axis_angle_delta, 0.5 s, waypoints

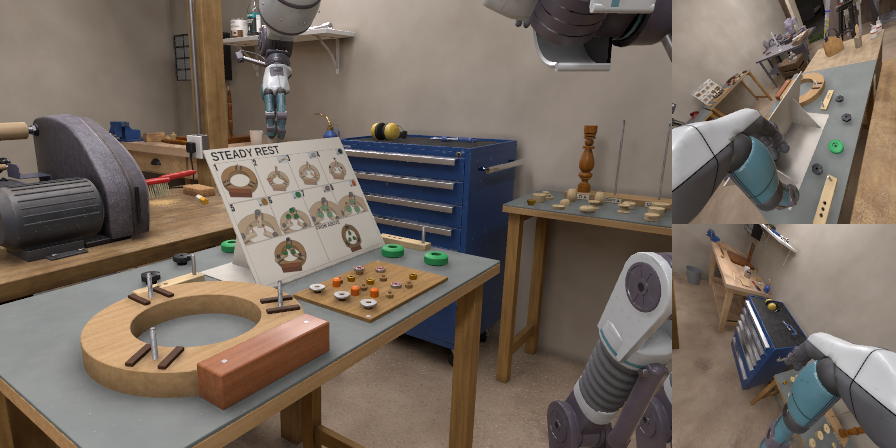R 599 53 573, 0 0 -100, 100 0 0, 119, tips 21 -14 152, 30 130 154, 6 130 155. L 491 751 283, 1 0 -100, 99 16 1, 56, tips 21 -20 153, 34 -96 155, 9 -96 154. Base. Camera -887 663 373, 97 -5 -24, -5 -100 0

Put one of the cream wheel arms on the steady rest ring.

right position: 0.0 0.0 0.0
left position: -1.0 1.8 -11.7; rotation: -0.01 0.02 1.00 11.0; gripper: 5.5; thumb: 0.0 0.0 0.0; index: 0.0 0.0 -0.1; middle: 0.0 0.0 0.0
base: 0.0 0.0 0.0
